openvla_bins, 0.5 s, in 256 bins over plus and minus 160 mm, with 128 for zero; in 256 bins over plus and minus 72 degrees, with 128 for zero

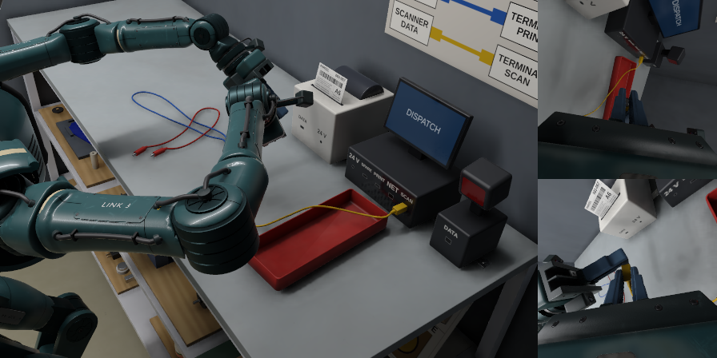R -1 -117 1077, 15 1 99, 42 90 -7, 14. L 21 -134 1104, 66 75 11, 44 -27 -85, 8. Base. Camera 754, 3 -79 -61

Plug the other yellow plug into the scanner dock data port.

128 128 128 128 128 128 0 122 122 127 128 128 128 55 128 128 128
